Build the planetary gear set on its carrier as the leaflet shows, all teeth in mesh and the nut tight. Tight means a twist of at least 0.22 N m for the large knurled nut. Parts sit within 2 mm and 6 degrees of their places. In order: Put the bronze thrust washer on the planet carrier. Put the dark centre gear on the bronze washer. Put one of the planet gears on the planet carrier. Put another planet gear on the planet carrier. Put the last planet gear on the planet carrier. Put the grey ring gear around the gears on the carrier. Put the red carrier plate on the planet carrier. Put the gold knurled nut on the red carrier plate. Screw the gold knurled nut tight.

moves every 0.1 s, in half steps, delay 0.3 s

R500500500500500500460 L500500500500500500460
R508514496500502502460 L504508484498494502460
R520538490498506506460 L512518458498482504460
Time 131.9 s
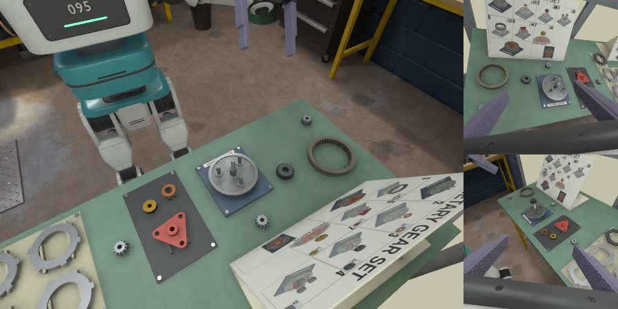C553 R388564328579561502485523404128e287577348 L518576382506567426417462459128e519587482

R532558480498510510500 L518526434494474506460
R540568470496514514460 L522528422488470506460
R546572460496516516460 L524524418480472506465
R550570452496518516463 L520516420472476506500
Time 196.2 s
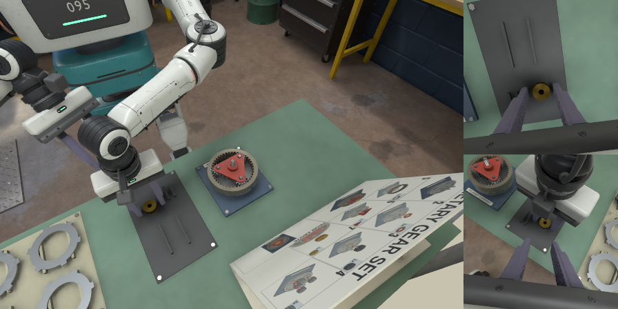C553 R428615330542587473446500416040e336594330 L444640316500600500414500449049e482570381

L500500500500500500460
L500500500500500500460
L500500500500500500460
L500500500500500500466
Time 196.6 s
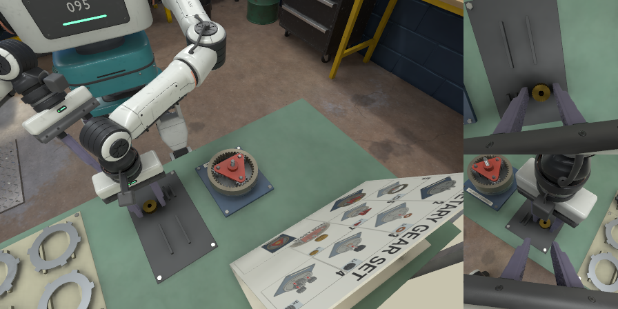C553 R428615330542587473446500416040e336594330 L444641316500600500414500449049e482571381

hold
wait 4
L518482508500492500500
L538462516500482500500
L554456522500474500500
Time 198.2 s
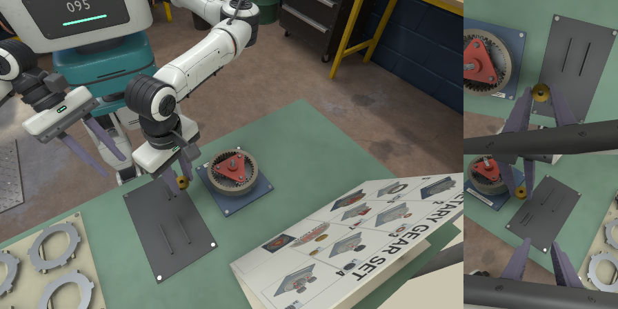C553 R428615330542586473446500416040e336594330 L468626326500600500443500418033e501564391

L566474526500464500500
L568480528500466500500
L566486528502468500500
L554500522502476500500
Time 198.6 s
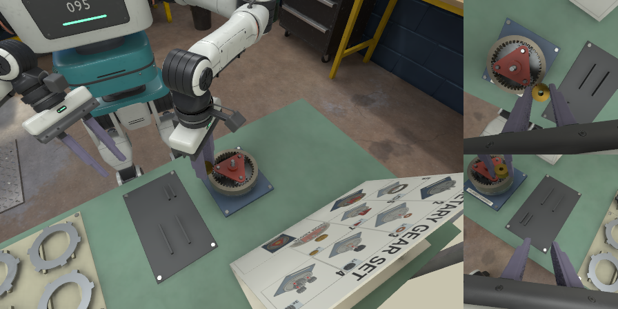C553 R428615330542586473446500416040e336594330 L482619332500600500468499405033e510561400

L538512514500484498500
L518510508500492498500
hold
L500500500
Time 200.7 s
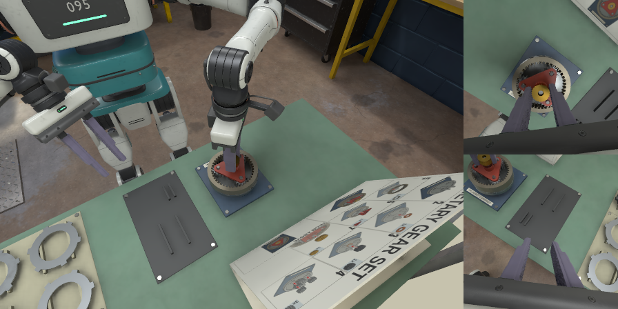C553 R428615330542586473446500416040e336594330 L496622338500600500468500405033e517563409

L500502500500602500500
L500502500500602500500
L500502498500602500500
L500502498500602500500
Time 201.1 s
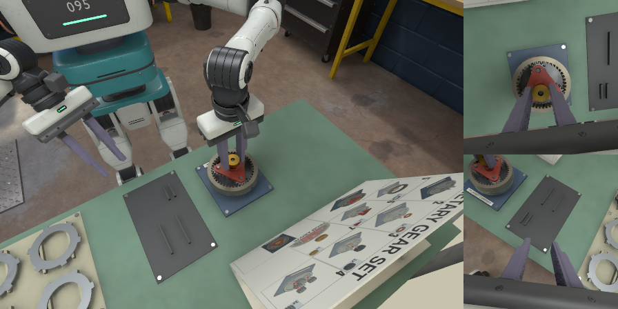C553 R428615330542586473446500416040e336594330 L496623338500600500411500455033e517563409

L500502498500602500500
L500502498500602500500
L500502500500602500500
L500502500500604500500
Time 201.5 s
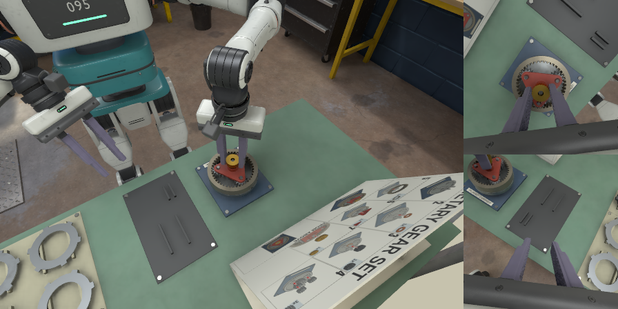C553 R428615330542586473446500416040e336594330 L496623338500600500405500531033e517563410

L500502498500604500500
L500502498500602500500
L500502498500602500500
L500502500500602500500e500494498
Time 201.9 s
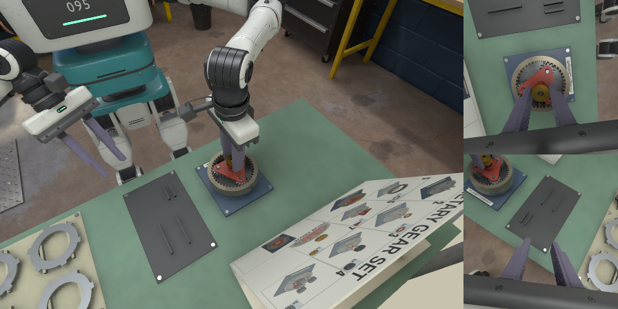C553 R428615330542586473446500416040e336594330 L496623338500600500456500590033e517563410

L500502500500602500500
L500502500500602500500
L500502500500602500500
L500502500500602500500
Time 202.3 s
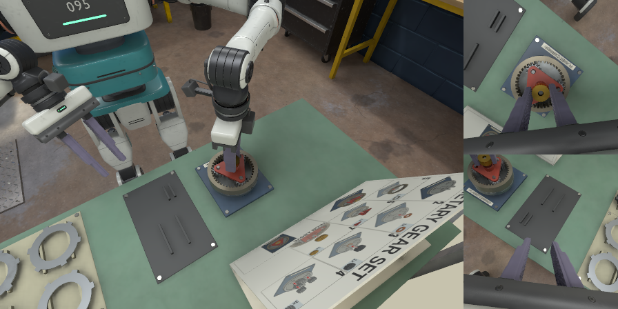C553 R428615330542586473446500416040e336594330 L496623338500600500532500595033e517562410

L500502500500602500500
L500502500500602500500
L500502500500594500500
L500502500500558500500
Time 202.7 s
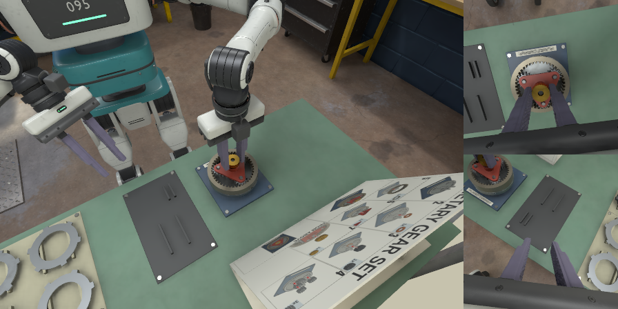C553 R428615330542586473446500416040e336594330 L496623338500600500590500544033e517562410

L500502500500520500500
hold
hold
L500502500500500500510
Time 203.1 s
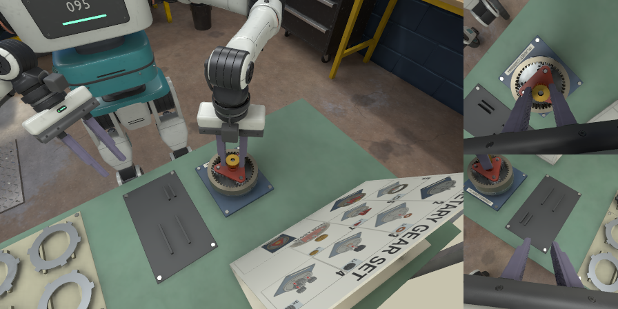C553 R428615330542586473446500416040e336594330 L496623338500600500600500491033e517562410

L500502500500500500508
hold
hold
hold
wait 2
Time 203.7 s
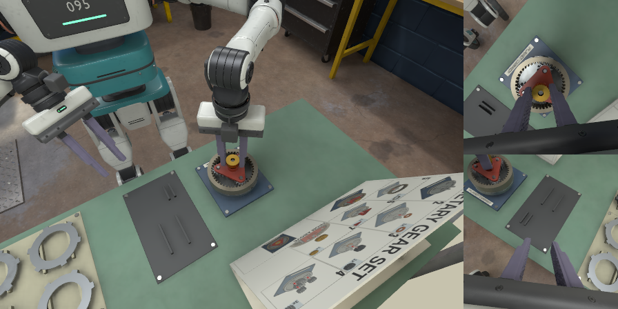C553 R428615330542587473446500416040e336594330 L496623338500600500599500490041e517562410

hold
L502500500500454500500
L500500500500408500500
L500500500500394500500
L500500500500394500500
L500500500500394500500e500496498
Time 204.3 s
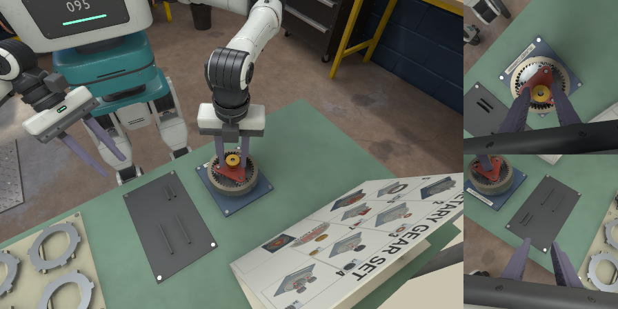C553 R428615330542587473446500416040e336594330 L496623338500600500600500504041e517563410

L500500500500394500500
L500500498500392500500
L500500500500392500500
L500500500500394500500
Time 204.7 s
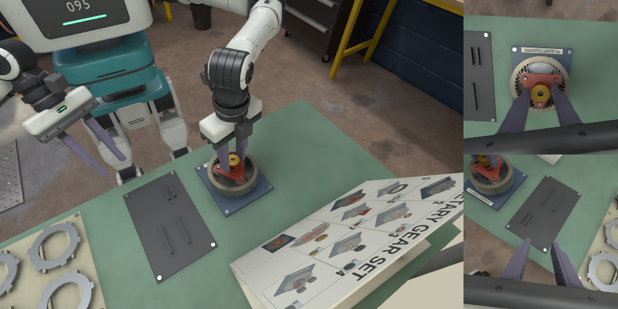C553 R428615330542587473446500416040e336594330 L496623338500600500573500569041e517563410

L500500500500394500500
L500500500500394500500
L500502500500394500500e502496502
L500502500500394500500
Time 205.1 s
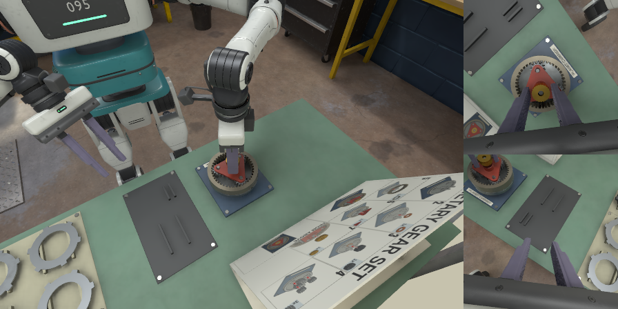C553 R428615330542587473446500416040e336594330 L496623338500600500489500599041e517563410

L500498500500392500500
L500498500498392500500
L500500500498394500500
L500500500500394500500
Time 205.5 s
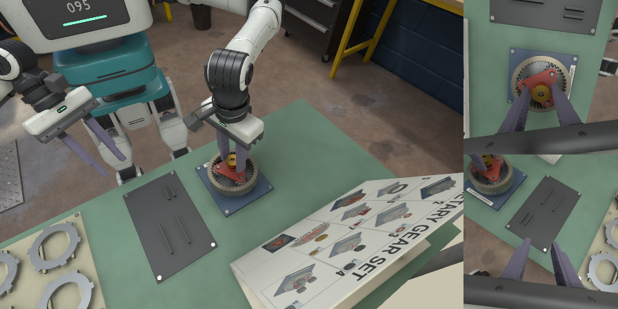C553 R428615330542587473446500416040e336594330 L496623338500600500420500559041e517562409

L500500500500394500500
L500500500500394500500
L500500500500394500500
L500502500500394500500
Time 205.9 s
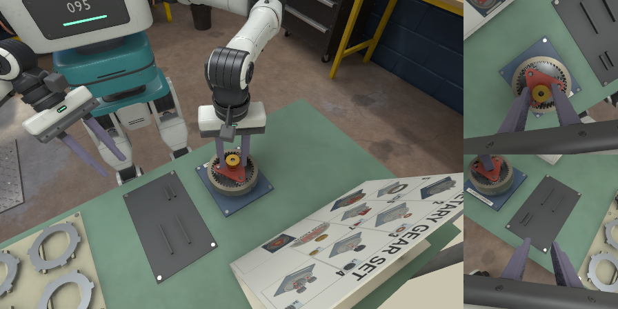C553 R428615330542586473446500416040e336594330 L496623338500600500402500481041e517563410

L500502500500392500500
L500500500500392500500e500494498
L500498500500394500500
L500498500500394500500
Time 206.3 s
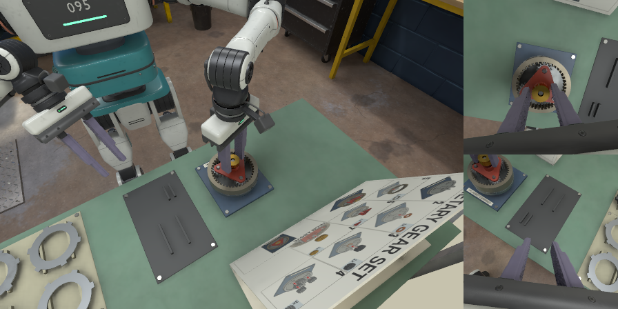C553 R428615330542587473446500416040e336594330 L496623338500600500447500415041e517564410

L500500500500394500500
L500502500500394500500
L500502500500400500500
L500500500502438500500
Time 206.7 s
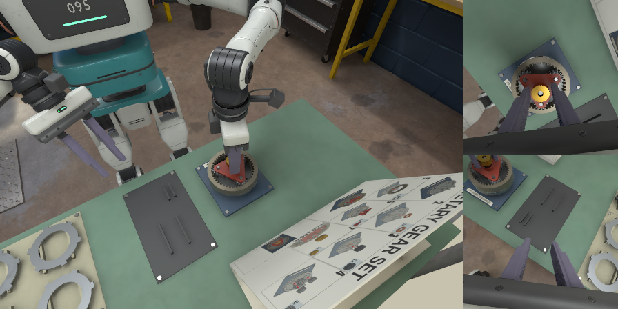C553 R428615330542587473446500416040e336594330 L496623338500600500526500403041e517563410

hold
L500500500500498500500
hold
hold
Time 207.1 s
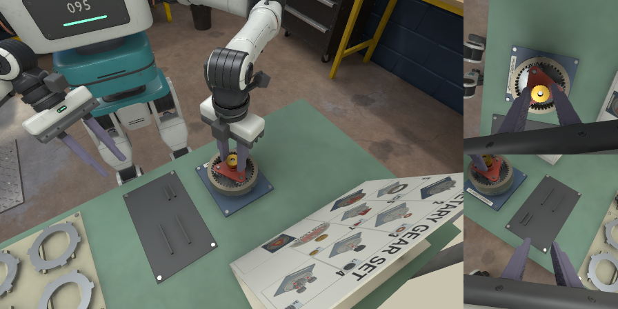C553 R428615330542587473446500416040e337594330 L496623338500600500581500441041e517564409

L500500500500500500460
hold
hold
hold
hold
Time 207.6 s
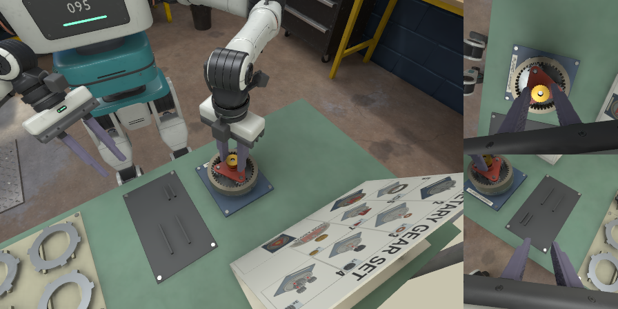C553 R428615330542587473446500416040e337594330 L496623338500600500581500442041e517564409

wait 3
L500500500500546500500
L500500500500592500500
L500500500500606500500
L500500500500606500500
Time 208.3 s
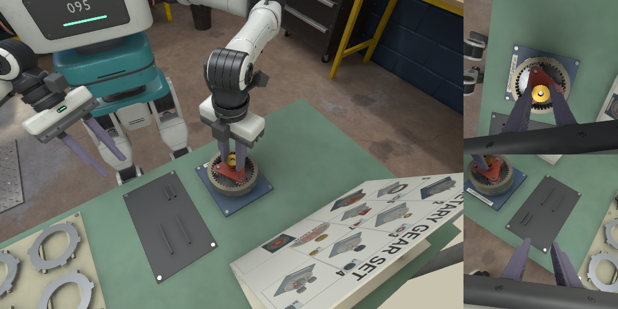C553 R428615330542587473446500416040e337594330 L496623338500600500581500442033e517564409

L500500500500606500500
L500500500500608500500
L500500498500608500500
L500500498500606500500
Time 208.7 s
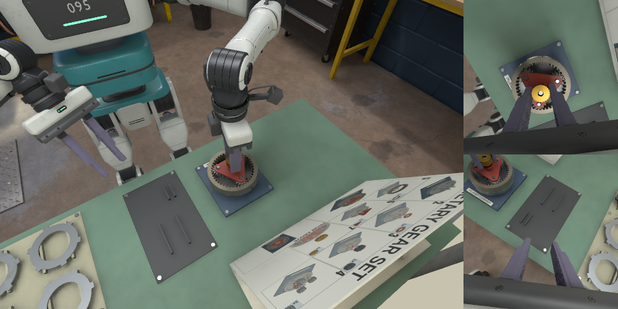C553 R428615330542587473446500416040e336594330 L496623338500600500519500402033e517564409

L500500500500606500500
L500500500500608500500
L500500500500608500500e502492502
L500500498500606500500
